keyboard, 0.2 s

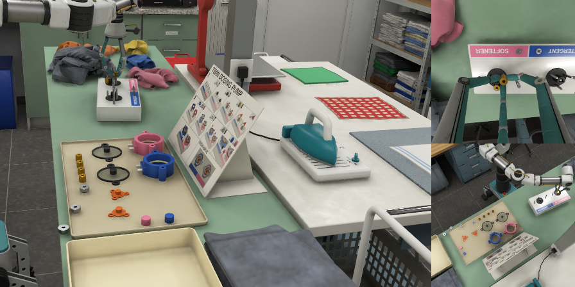R -354 636 2088, 0 100 0, -34 0 -94, 15, tips 0 -13 199, 13 8 199, -11 7 200. Base. Camera 752, 3 40 92, 100 -7 0

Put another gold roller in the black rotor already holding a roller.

> f4 x15
